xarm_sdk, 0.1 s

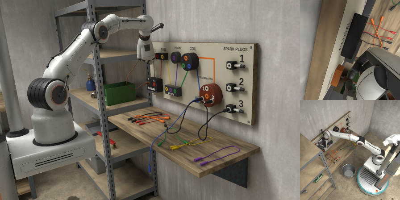R 790 494 1131, 31 89 -33, -1 -34 -94, 0, tips 24 53 155, 27 78 157, 9 64 89, -14 62 79, -31 60 72. Base. Camera -118 -1049 1315, 49 83 -26, 85 -52 -7
arm.set_servo_cartesian([790.4, 494.1, 1130.7, -109.4, -5.5, -17.2])
arm.set_gripper_position(0)
arm.move_thumb(24.4, 53.2, 154.8)
arm.move_index(26.7, 78.2, 157.3)
arm.move_middle(9.3, 63.8, 88.5)
arm.move_ring(-14.2, 61.5, 79.1)
arm.move_little(-31.4, 59.5, 71.8)
base.move(0.0, 0.0, 0.0)

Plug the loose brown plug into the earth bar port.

arm.set_servo_cartesian([791.4, 494.1, 1131.3, -109.9, -4.9, -16.2])
arm.set_gripper_position(2)
arm.move_thumb(29.1, 77.9, 141.2)
arm.move_index(31.3, 53.0, 139.3)
arm.move_middle(9.3, 64.3, 88.1)
arm.move_ring(-14.4, 61.8, 78.1)
arm.move_little(-31.0, 59.3, 71.6)
